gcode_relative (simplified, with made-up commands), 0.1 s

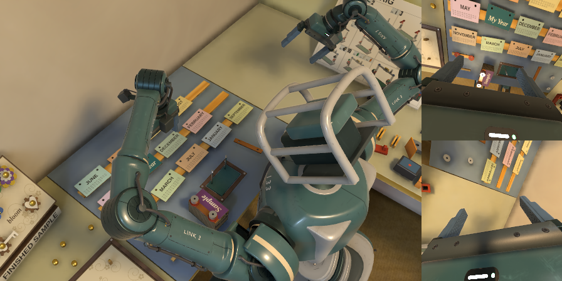R 297 -389 282, 48 26 -84, 65 53 54, 110. L 426 117 237, 0 0 -100, 0 -100 0, 110. Base. Camera -52 549 1055, 36 -50 -79, -79 -61 3

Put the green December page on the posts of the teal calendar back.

T1 G91 G1 X2.7 Y1.3 Z0.0 A2.0 B-0.6 C-1.0 S110.0
